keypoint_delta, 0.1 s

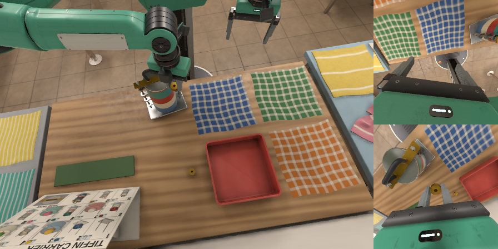R -72 478 321, 0 100 0, 95 0 -31, 28. L 171 433 470, -1 100 0, -98 -1 22, 110. Base. Camera 763, -6 93 36, 100 6 0

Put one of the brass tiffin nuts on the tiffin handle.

R499486546504499498495500502 L500500500 B500500500
